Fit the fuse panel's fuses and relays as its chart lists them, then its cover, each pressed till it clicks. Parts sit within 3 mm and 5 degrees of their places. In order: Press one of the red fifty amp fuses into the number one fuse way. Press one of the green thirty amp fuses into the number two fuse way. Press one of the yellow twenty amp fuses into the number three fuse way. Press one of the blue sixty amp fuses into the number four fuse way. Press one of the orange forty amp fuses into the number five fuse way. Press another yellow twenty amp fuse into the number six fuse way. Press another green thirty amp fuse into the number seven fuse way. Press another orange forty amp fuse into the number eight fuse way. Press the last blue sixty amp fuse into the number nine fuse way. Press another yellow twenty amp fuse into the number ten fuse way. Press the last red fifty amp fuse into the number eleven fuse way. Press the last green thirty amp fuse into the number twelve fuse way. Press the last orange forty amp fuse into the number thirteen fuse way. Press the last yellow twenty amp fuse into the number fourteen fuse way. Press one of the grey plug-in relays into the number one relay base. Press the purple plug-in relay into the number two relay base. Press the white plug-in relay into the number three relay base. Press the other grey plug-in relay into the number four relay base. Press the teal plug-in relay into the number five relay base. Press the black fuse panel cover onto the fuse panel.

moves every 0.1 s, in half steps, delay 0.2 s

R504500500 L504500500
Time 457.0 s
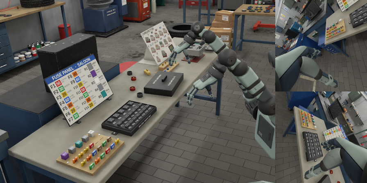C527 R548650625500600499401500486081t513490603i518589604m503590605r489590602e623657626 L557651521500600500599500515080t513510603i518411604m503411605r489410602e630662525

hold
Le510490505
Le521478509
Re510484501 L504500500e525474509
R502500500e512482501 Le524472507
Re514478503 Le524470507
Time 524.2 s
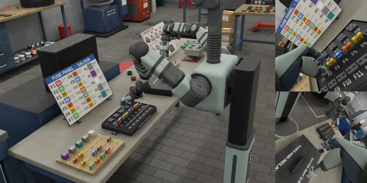C527 R537683736500600500461500408081t513490603i518589604m503590605r489590602e586627699 L473711614496600503590505456020t513477604i520444605m505444605r491466555e497609563

L462502400
L462500400500502498500
L464500400
L464500400498502500500
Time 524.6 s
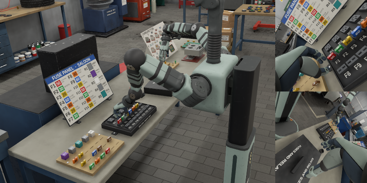C527 R537683736500600500461500408081t513490603i518589604m503590605r489590602e586627699 L465712592497600502589504455020t513477604i520444605m505444605r491466555e493609540

L464500400498502500500e523534382
L464500400498502498500
L464502400498502498500
L464502402
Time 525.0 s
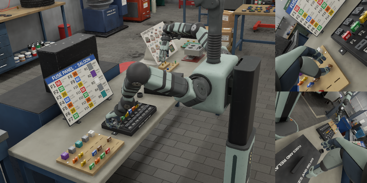C527 R537683736500600500461500408081t513490603i518589604m503590605r489590602e586627699 L457712571498600502588502453020t513477604i520444605m505444605r491466555e496614513

L466502402498502500500
L466502402498504498500e532498468
L468510408e516474501
L476536431e489488519
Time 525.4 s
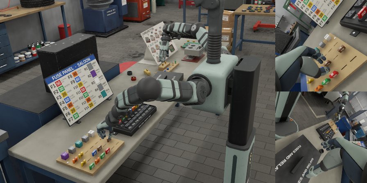C527 R537683736500600500461500408081t513490603i518589604m503590605r489590602e586627699 L449713550499600502587501452020t513477604i520444605m505444605r491466555e505622493

L488564463498500500500e467514524
L495564484e461524524
L500548496
L502524500
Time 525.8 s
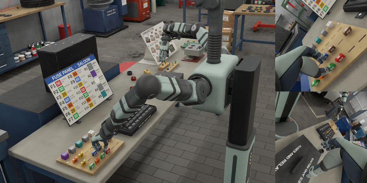C527 R537683736500600500460500408081t513490603i518589604m503590605r489590602e586627699 L445722538500600500587500451020t513477604i520444605m505444605r491466555e504620495

hold
hold
hold
hold
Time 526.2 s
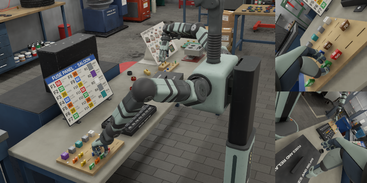C527 R537683736500600500461500408081t513490603i518589604m503590605r489590602e586627699 L445727537500600500587500451020t513477604i520444605m505444605r491466555e501624496

L502500498
Lt500497501i500504500m500504500
L504502500t500496501i500505500m500505500
Lt500496500i500506500m500505500
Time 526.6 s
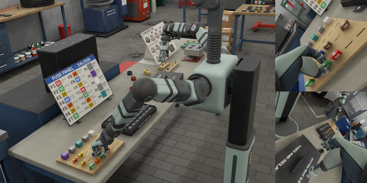C527 R537683736500600500460500408081t513490603i518589604m503590605r489590602e586627699 L445727537500600500587500451020t513477604i520444605m505444605r491466555e501624496

Lt500494500i500506500m500505500
Lt500494500i500506500m500505500
L502500500t500495500i500506500m500505500
L502498500t500499500m500506500
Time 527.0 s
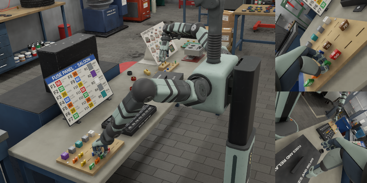C527 R537683736500600500461500408081t513490603i518589604m503590605r489590602e586627699 L445727538500600500587500451008t513471605i520451606m505451606r491466555e501624496

L502496498t500495498i499503499m500502499
L502486498t501487496i498505498m500503498r500500499
L502466498t502480493i498507497m500505496r500500497
L504440502t502480492i498509496m499508495e512440531
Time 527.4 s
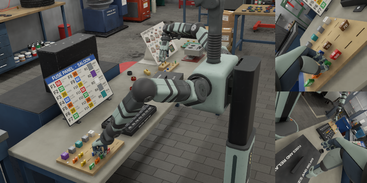C527 R537683736500600500461500408081t513490603i518589604m503590605r489590602e586627699 L445727537500600500587500451004t512471605i520454606m505454606r491466555e501624496

L504416506i498510496e518410561
L514416525m499509496r500500498e517410577
L526440559t503482493r500500498e512436569
L535468584e502460560
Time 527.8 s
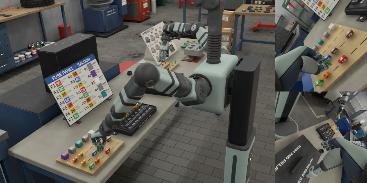C527 R537683736500600500461500408081t513490603i518589604m503590605r489590602e586627699 L445713538500600500587500451002t512468604i520454606m504453605r491466552e504612503

L538488594502498502500r500500498
L540496596
L540498596r500499498
L540498598
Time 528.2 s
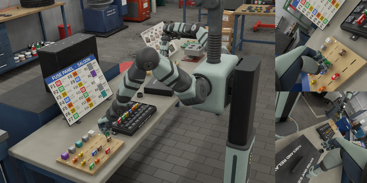C527 R537683736500600500460500408081t513490603i518589604m503590605r489590602e586627699 L452707557499600501587501452002t512469605i520454606m505453605r491466550e505601516

L542498598500498502500
L542498596r500499498
L540498596
L540498596502500502500
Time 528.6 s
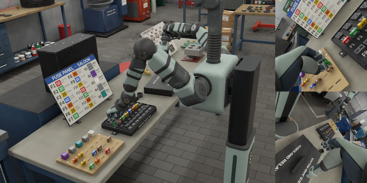C527 R537683736500600500461500408081t513490603i518589604m503590605r489590602e586627699 L461706578498600501588502452002t512469605i520454606m505453605r491465548e503597535

L540498596
L540498596502498500500
L540498596502498500500
L538498596502498502500e531514578
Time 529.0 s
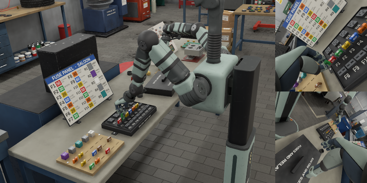C527 R537683736500600500461500408081t513490603i518589604m503590605r489590602e586627699 L469706600497600501588503452002t512469605i520454606m505453605r491464547e508596557

L538498596e524520567
L538498594502498502500e528522564
L540498594e522526559
L540498596e501536546
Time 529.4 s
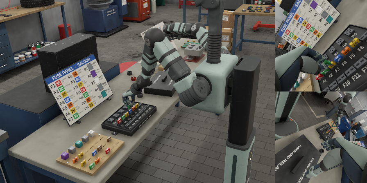C527 R537683736500600500460500408081t513490603i518589604m503590605r489590602e586627699 L478706622496600502588504454002t512469605i520454606m505453605r491464547e515598574

L540496596502500502500e484546539
L537506590e483556543
L533520578e485564549
L523536555e482566541
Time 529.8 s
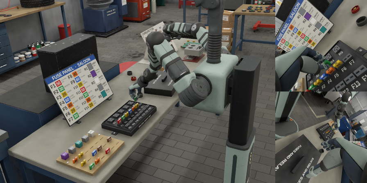C527 R537683736500600500460500408081t513490603i518589604m503590605r489590602e586627699 L486706643495600503589505454002t512469605i520454606m505453605r491464547e516605585

L512544525e478562527
L504538504e481546515
L500516496502498500500e490522507
L500502496e496510504
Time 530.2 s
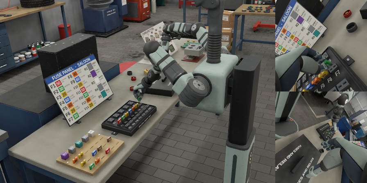C527 R537684736500600500460500408081t513490603i518589604m503590605r489590602e586627699 L490714653495600503589505454002t512469605i520454606m505453605r491464547e512618593

hold
hold
hold
L500502496500502502500
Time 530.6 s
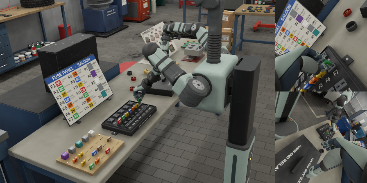C527 R537683736500600500461500408081t513490603i518589604m503590605r489590602e586626699 L490715653495600503589506455002t512469605i520454606m505453605r491464547e511621593

L502504494502502502500e490512499
L502506496e484518497
L500508496e486518499
L502512498e492518504
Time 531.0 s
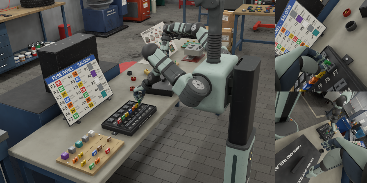C527 R537683736500600500460500408081t513490603i518589604m503590605r489590602e586627699 L490716653494600504589507454002t512469605i520454606m505453605r491464547e510621593

L502514498
hold
hold
hold
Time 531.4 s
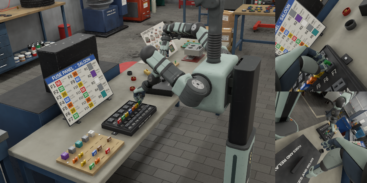C527 R537683736500600500461500408081t513490603i518589604m503590605r489590602e586626699 L490718653494600504589507454002t512468605i520454606m505453605r491464547e508624593

L500514496t504478491i497513494m500511494
L502522496t506464478i495521489m499519488r500500501
L502524496t509454465i493527484m498524483
L502526496t509454464i493526484
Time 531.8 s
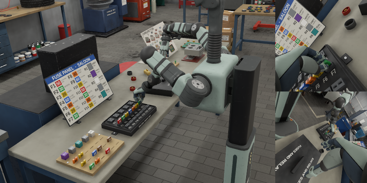C527 R537683736500600500460500408081t513490603i518589604m503590605r489590602e586627699 L490719653494600504589507455002t512469605i520455606m506454605r491464547e508625593

L502522496i493527483r500499500
L502518496t510454463i493526484
hold
hold
L502508496t504472486i496514493m499513493
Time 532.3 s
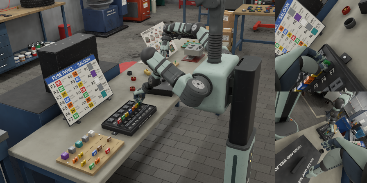C527 R538683736500600500461500408081t513490603i518589604m503590605r489590602e586627699 L490721653494600505589508455000t512468604i520455605m505454605r491464547e508626594

L502498496t499500500i499500500m500501500
L502496496t500501500i500499500m501500500
L502492496m501500500
L502472494t500499499m500499499
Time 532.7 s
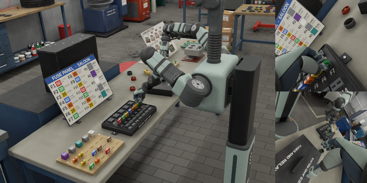C527 R537684736500600500461500408081t513490603i518589604m503590605r489590602e585627699 L490720653494600504589507454003t512470605i519454606m505453605r491464547e508626594

L499452488t500500499i500499499
L485452457t500503499i500496499m499496499
L471466424498502500500t500507500i500491500m500492500r500501504
L462482404t501507501
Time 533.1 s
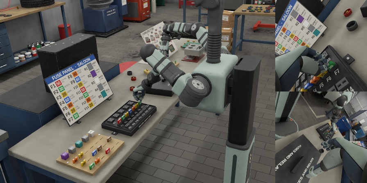C527 R537683736500600500461500408081t513490603i518589604m503590605r489590602e586626699 L489714651494600504589507454005t512470604i520453605m505452604r491464547e508622592

L458494398500500498500t501504501r500501504
L460500396500500498500r500501504
L460502396e454494407
L460502396498502498500r500501503
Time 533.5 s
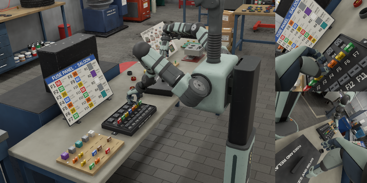C527 R537683736500600500461500408081t513490603i518589604m503590605r489590602e586626699 L481711631495600504589506454020t513477605i520444606m505444605r491465552e500614576

L460502396
L460500396
L460500396
L458500396500500498500
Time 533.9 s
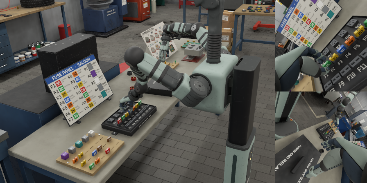C527 R537683736500600500461500408081t513490603i518589604m503590605r489590602e586627699 L472711609496600503588505453020t513477605i520444606m505444605r491466555e492612555

L460500396
L460502394498502498500e512534367
L460502396e522542370
L458500396e535546378
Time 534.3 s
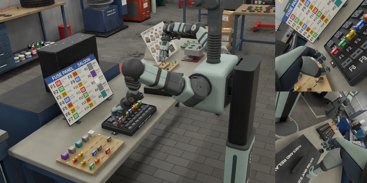C527 R537683736500600500461500408081t513490603i518589604m503590605r489590602e586627699 L463712587497600502588504453020t513477605i520444606m505444605r491466555e490615527

L458500396498500500500e543550387
L460500396498500498500
L462500400
L471502420
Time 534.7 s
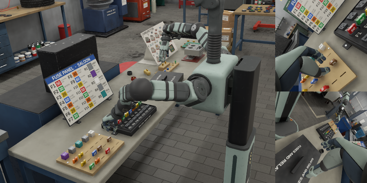C527 R537683736500600500461500408081t513490603i518589604m503590605r489590602e586627699 L454712564498600502588502452020t513477605i520444606m505444605r491466555e498625499

L481502443498502500500e524524471
L483500455e509448514
L483498455e502410536
L480498441498500500500e506430530
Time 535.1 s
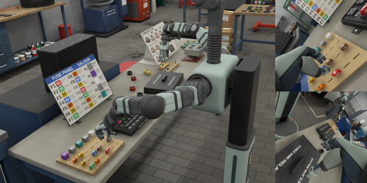C527 R537683735500600500460500408081t513490603i518589604m503590605r489590602e586627699 L448713549499600502587501451020t513477605i520444606m505444605r491466555e507635485

L471500418500500498500e507456522
L469518416500500498500e493476522
L478550439e469504526
L488568469e458522527
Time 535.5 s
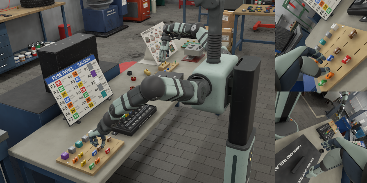C527 R537683736500600500461500408081t513490603i518589604m503590605r489590602e586627699 L442713535500600501587500451020t513477605i520444606m505444605r491466555e509620491

L495562488e463530518
L502538498
L504514500
hold
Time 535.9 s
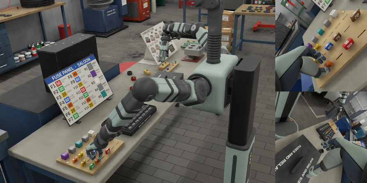C527 R537683736500600500461500408081t513490603i518589604m503590605r489590602e586627699 L439726528501600500587500451020t513477605i520444606m505444605r491466555e502623496

hold
hold
hold
L502500500
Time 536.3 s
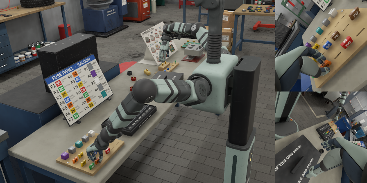C527 R537683736500600500460500408081t513490603i518589604m503590605r489590602e586627699 L440727528500600500587500451020t513477605i520444606m505444605r491466555e501624496

L504500502
L506498502
hold
L502498500
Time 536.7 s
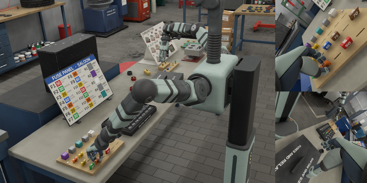C527 R537683736500600500461500408081t513490603i518589604m503590605r489590602e586627699 L440727529500600500587500451020t513477605i520444606m505444605r491466555e501624496

hold
Lt500497500i500503500m500501501
L502500498t500494500i500506500m500504501
hold
L502500498t500494500i500506500m500506500
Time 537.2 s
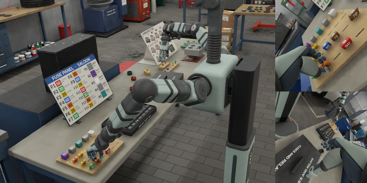C527 R537683736500600500461500408081t513490603i518589604m503590605r489590602e586627699 L440727529500600500587500451018t513476605i520445606m505444605r491466555e501624496

Lt500495500i500506500m500506500
Lt500494500i500506500m500506500
Lt500499500m500506500
L502496500t500496499m500502499
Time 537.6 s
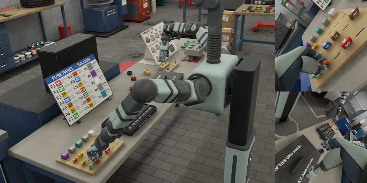C527 R537683736500600500461500408081t513490603i518589604m503590605r489590602e586627699 L440728529500600500587500451006t513470605i520452606m505451606r491466555e501624496

L502492500t501489496i499505497m500504497r500500499
L502476498t502482493i498507497m499506496r500500497
L504456498t502480492i498509496m499508496e507462518
L504430504e511432543
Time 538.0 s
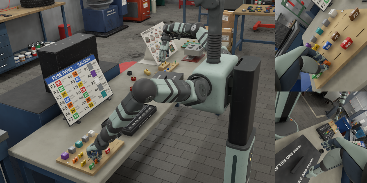C527 R537683736500600500461500408081t513490603i518589604m503590605r489590602e586627699 L440726529500600500587500451003t513469605i521454606m506453605r491466555e501624496

L507414512r500500498e512416565
L520428539i497510496r500500498e509420582
L536452570500500502500r500500498e505438582
L545478585502498502500e502460564
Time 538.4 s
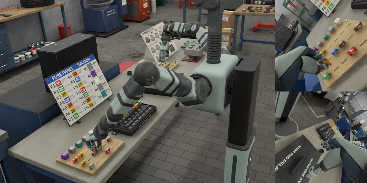C527 R537683736500600500461500408081t513490603i518589604m503590605r489590602e586627699 L441711530500600500587500451002t513468605i521454606m505453606r491466552e504611504

L545492589r500499498
L547498589502498502500
L548498591
L548498593r500499498
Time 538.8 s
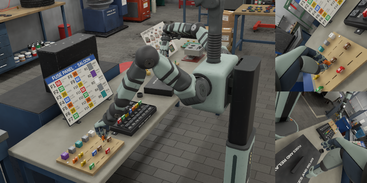C527 R537683736500600500460500408081t513490603i518589604m503590605r489590602e586627699 L450707549499600501588502452002t512468605i520454606m505453606r491465549e505600518

L548498593502498502500
L546496591
L545496589502500502500
L547498589502498502500
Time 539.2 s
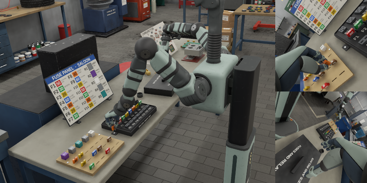C527 R537683736500600500461500408081t513490603i518589604m503590605r489590602e586627699 L460707570497600502588503453002t512468605i520454606m505453606r491464547e505596533

L545500589502498502500
L541512584502498502500
L536526570
L522538541
